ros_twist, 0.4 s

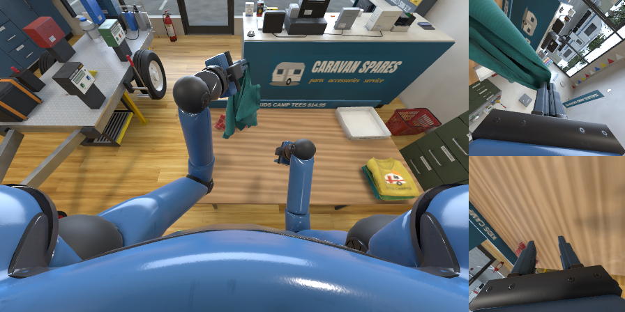R 472 -213 223, 42 8 -90, -89 25 -39, 45. L 561 -21 602, 85 -49 -21, 41 34 85, 4. Base. Head 0 60. Camera 97 0 870, 50 0 -87, 0 -100 0

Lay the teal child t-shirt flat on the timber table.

right_twist: {linear: {x: -0.003, y: -0.021, z: 0.097}, angular: {x: 0.09, y: -0.58, z: 0.21}}
right_gripper: {position: 0.045}
left_twist: {linear: {x: 0.000, y: 0.000, z: 0.000}, angular: {x: 0.00, y: 0.00, z: 0.00}}
left_gripper: {position: 0.003}
cmd_vel: {linear: {x: 0.000, y: 0.000}, angular: {z: 0.000}}
head: {pan: 0.00, tilt: 0.00}
